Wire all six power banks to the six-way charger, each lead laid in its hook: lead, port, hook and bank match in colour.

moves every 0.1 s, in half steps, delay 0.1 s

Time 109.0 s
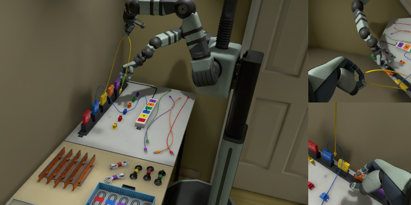C527 R477686685487589456404500527013t513521604i513557605m505537562r492534556e564620734 L478613660467594508476500403000t515467591i516456592m506462553r492464547e541560596

R494504473 L513500501
R497502481
L502498496
hold
R503498499
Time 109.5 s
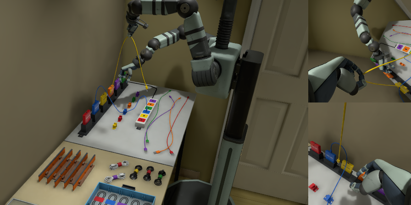C527 R476687681488589456404500527013t513521604i513557605m505537562r492534556e561620732 L481614661467594509474500403000t515467591i516456592m506462553r492464547e543559597

hold
hold
R501498498 L500500496
R499498497 L498498495
hold
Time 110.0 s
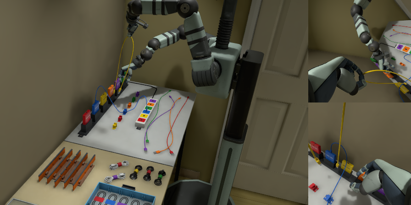C527 R476687681488589456404500527013t513521604i513557605m505537562r492534556e561620732 L481613660467594509474500403000t515467591i516456592m506462553r492464547e543559596

hold
hold
hold
hold
hold
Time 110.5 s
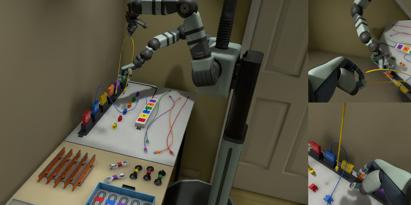C527 R476687681488589456404500527013t513521604i513557605m505537562r492534556e561620731 L480613660467594509474500403000t515467591i516456592m506462553r492464547e543559596

hold
hold
hold
hold
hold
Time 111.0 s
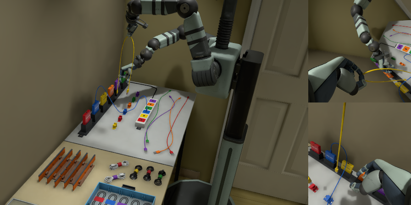C527 R476687681488589456404500527013t513521604i513557605m505537562r492534556e561620731 L480613660467594509474500403000t515467591i516456592m506462553r492464547e543559596

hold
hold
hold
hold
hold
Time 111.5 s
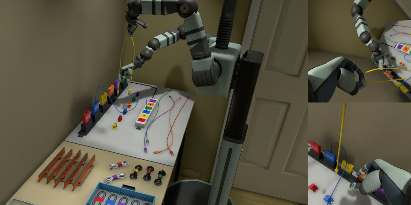C527 R476687681488589456404500527013t513521604i513557605m505537562r492534556e561620731 L480613660467594509474500403000t515467591i516456592m506462553r492464547e543559596

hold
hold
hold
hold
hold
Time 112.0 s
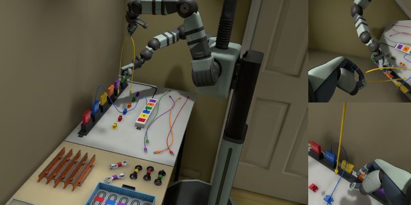C527 R476687681488589456404500527013t513521604i513557605m505537562r492534556e561620731 L480613660467594509474500403000t515467591i516456592m506462553r492464547e543559596

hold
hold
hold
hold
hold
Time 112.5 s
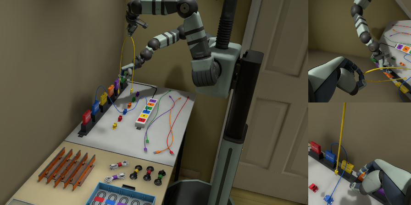C527 R476687681488589456404500527013t513521604i513557605m505537562r492534556e561620731 L480613660467594509474500403000t515467591i516456592m506462553r492464547e543559596

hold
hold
R494510480
R485522460500502500500
R482526452
R484522453499502502500
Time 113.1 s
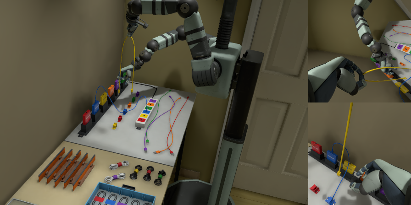C527 R474689677488589456404500527013t513521604i513557605m505537562r492534556e558622729 L481613661467594509474500403000t515467591i516456592m506462553r492464547e543559596

R489516460
R493514471
R495512476
R496508479
R499504487
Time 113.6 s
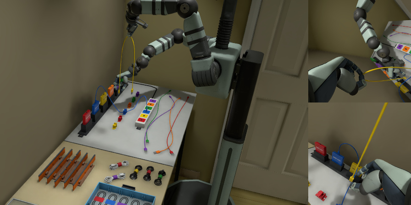C527 R470694667487589456404499528013t513521604i513557605m505537562r492534556e551625722 L480613660467594509474500403000t515467591i516456592m506462553r492464547e543559596

R501502492
hold
hold
hold
hold
